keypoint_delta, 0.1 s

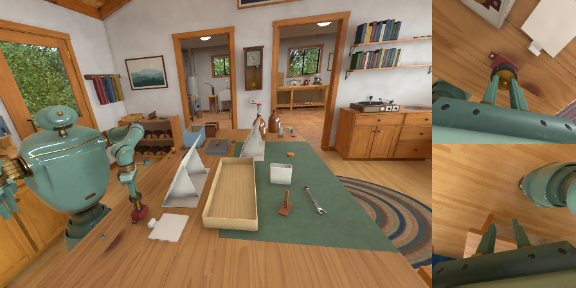R -833 436 559, 0 100 0, -37 0 93, 33. L -429 489 718, 0 100 -1, 21 -1 -98, 23. Base. Camera 630, -3 36 93, 100 8 0

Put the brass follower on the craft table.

R500500500 L499485501495499521505499477
